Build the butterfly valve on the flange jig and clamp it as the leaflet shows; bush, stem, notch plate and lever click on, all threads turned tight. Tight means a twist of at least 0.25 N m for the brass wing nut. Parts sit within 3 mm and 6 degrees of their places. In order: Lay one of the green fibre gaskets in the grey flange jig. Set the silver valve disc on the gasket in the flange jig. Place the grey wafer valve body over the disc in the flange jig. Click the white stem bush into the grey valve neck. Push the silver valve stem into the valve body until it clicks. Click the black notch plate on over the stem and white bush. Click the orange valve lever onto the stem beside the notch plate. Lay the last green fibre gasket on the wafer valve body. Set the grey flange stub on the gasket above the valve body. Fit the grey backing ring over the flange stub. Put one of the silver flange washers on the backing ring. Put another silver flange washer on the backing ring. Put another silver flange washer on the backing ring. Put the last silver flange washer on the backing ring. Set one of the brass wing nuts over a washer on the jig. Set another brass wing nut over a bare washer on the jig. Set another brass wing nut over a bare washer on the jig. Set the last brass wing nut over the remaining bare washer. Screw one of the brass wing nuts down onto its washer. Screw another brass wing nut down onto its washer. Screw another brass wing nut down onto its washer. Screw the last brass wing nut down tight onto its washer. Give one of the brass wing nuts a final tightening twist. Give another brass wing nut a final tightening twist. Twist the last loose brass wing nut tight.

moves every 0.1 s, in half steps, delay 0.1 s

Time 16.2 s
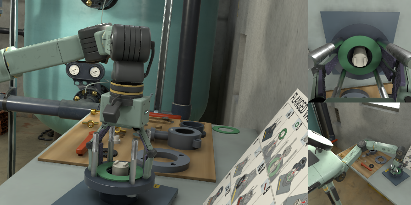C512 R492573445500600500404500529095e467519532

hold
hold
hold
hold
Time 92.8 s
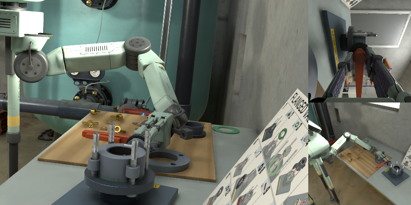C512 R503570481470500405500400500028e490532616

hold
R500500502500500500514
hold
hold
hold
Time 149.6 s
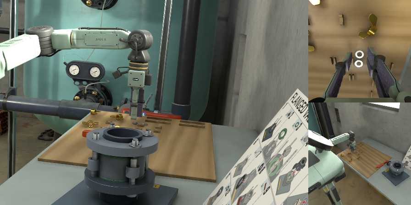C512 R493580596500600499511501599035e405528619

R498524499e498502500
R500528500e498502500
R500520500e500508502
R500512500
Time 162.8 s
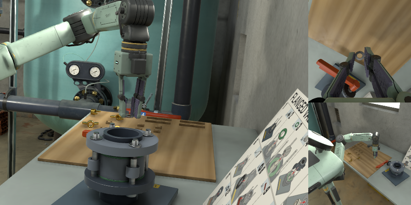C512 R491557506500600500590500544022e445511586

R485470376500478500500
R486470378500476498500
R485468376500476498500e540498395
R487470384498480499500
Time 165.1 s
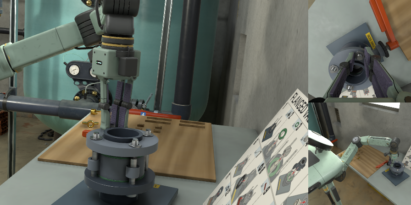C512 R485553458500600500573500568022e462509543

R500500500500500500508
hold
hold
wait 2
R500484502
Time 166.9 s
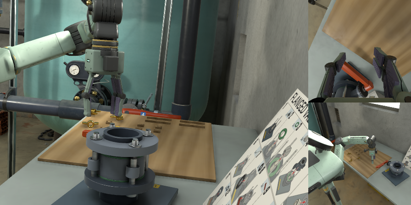C512 R474559508502600494587501550065e443522594

R472528625498516499500e389532590
R471528623498516500500e381526577
R473526620498516500500e380532565
R472526625498516499500e375536554
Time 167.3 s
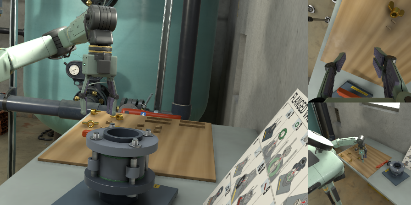C512 R468565534502600491592501539065e419528613

R473528622498516499500e378528539
R472528625498516499500e378534531
R473526620498516499500e385516517
R477524605500514498500e403508508
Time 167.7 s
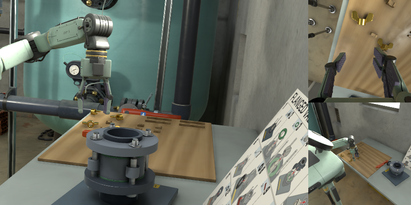C512 R462571560503599488596501528065e393535623

R482520583500512498500e433516503
R490522552
R494522526
R498514509
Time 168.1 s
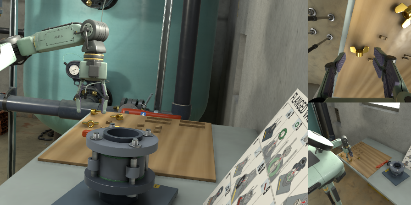C512 R458576579503599485598500520065e377540624

hold
hold
hold
R500518500500502500500
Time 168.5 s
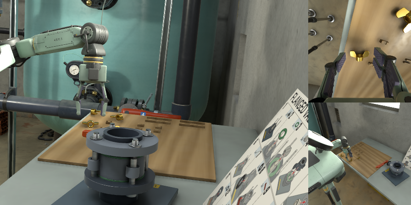C512 R457577580503599486598500520065e376541624

R500534500
R500536500
R500526500
R500514500
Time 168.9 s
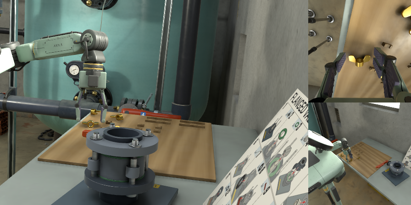C512 R457583580502599486598500519065e376544624

hold
R502500500
R500500500502500500480
R500500500
R500500500500500500500
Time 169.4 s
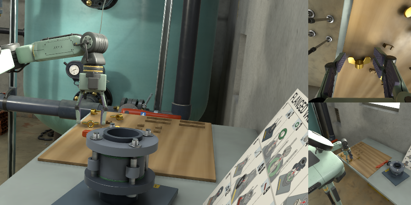C512 R457585580503599487598500519064e376545624

hold
hold
hold
hold
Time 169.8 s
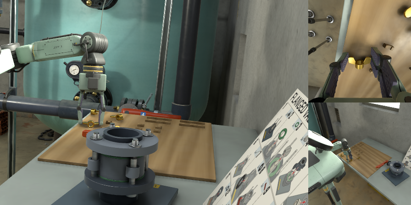C512 R457585580503599487598500519052e376545624

R500500500500500500490
hold
hold
hold
hold
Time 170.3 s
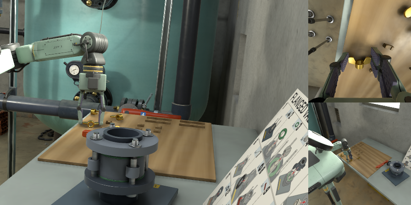C512 R457585580503599487598500519052e376545624

R502484493500504498500
R505468480499508494500e504486501
R517464452496522483500e513496501
R528468423493538471500e527514499
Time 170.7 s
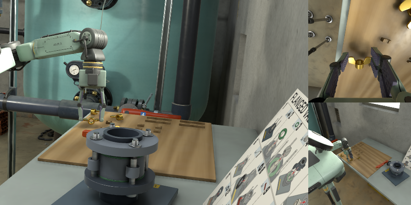C512 R458580577506599486599497515052e376544624

R538468398495550462500e542526502
R542466380497558455500
R542462374500558451500e561524497
R543464376502556450500e568520493
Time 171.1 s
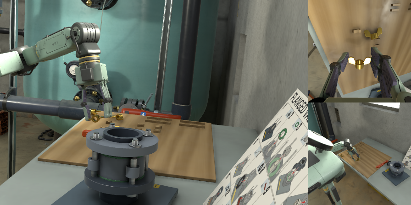C512 R468572551530592476589464473052e389549624

R543462378505554447500e577514487
R545464375509554446500e583510485
R545462375513552443500
R543462376516548442500e592482473
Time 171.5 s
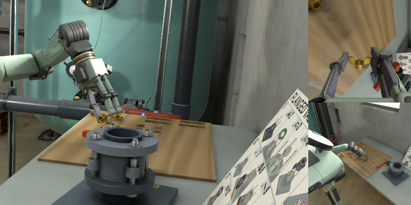C512 R476565528549581467559442444052e402550622

R542462374520546439500
R544460373524542438500
R543460378526538438500
R543462376528536437500
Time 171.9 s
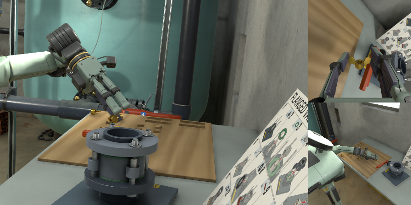C512 R485557501568561459509438422052e423544614

R543462378529530437500
R543460376533526436500
R542462380534522438500
R541462384534518438500
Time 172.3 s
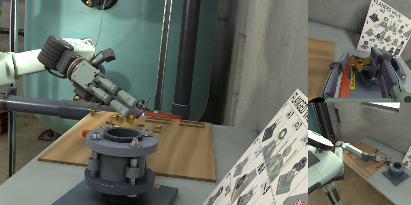C512 R494549475581537454467463413052e445533596

R535468400529514445500
R526476423524508457500
R518492450515504471500
R511508477509502485500
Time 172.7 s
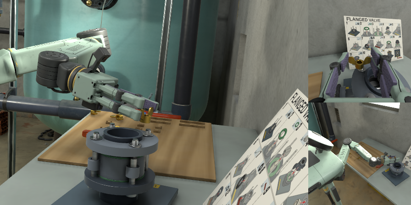C512 R500543455586516452452496412052e458524575

R506510492
hold
hold
R502506500
R504512499498500499500
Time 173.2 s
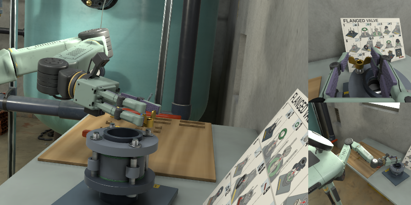C512 R501545453587514452451500413052e459524572

R504516499
R502514500
R500510500
R500506500
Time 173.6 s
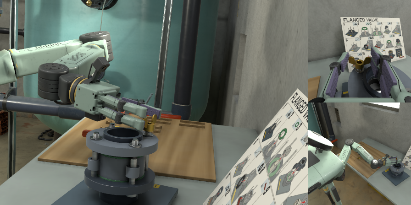C512 R502547453587513452451500413052e460526571

hold
hold
R500500500500500500500
hold
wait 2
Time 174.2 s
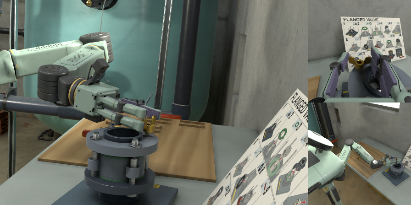C512 R501547453587512452451499413052e460527571

R500500500500500500510
hold
hold
hold
hold
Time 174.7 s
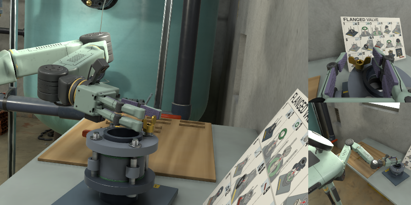C512 R501547453587512452451499413062e460527571

hold
R501480504497500505500
R500462515493498512503
R493458539478494526500
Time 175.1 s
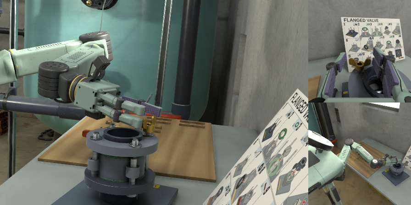C512 R501545454586514452452497413062e460526572

R489464563461488541500
R487472588448482554500
R484478601438474565500
R482482608435468568500
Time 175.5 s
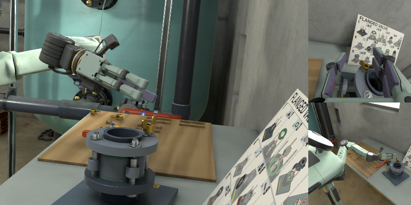C512 R499538469584528454469456416062e454530584

R484484607437462568500
R484484607440458565500e462542547
R483484612440452565500e461530541
R481490614442446564500
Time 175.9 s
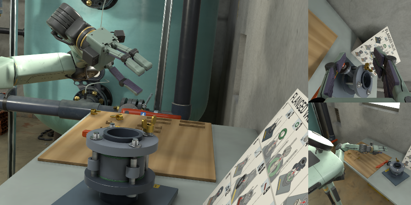C512 R495534492578548459521419445065e445542597

R482498610444442564500
R482504610447436561500
R482512610451434558500e460510531
R481520612452428555500e439492544
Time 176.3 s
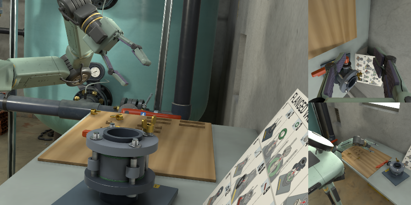C512 R491533515568566468570428499065e438548604

R482526610457426552500
R481534612459420551500
R482540610465420548500
R482546610468416545500
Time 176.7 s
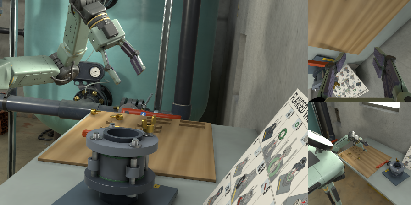C512 R487539539555581478574466558065e425550613

R481554612471412542500
R480562608477412539500
R482566608480410536500e380430540
R480568610484406533500e341356540
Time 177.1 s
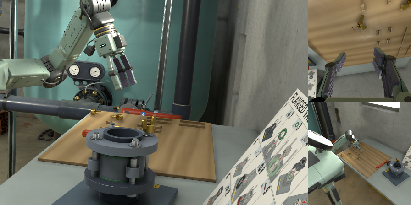C512 R483551562538592490528499596065e414554618

R475568615487404530500e381396520
R480572608492406525500e445474503
R485568603497410521500e468488502
R483560595501416518500e468462498
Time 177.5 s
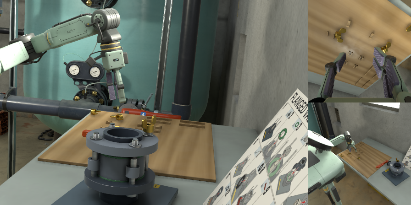C512 R478566585521598503458506591065e391536623

R485550578503430514500e476460496
R490542552504454507500e489480497
R496532524503478503500e496504501
R500516508502492500500e500508502
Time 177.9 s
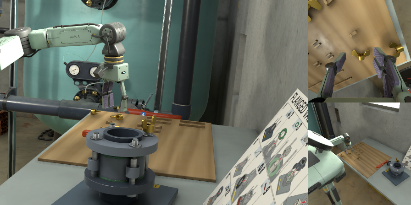C512 R476576600509599510423500564065e386531623

R500506502500498500500e500500500
Re500500500
hold
hold
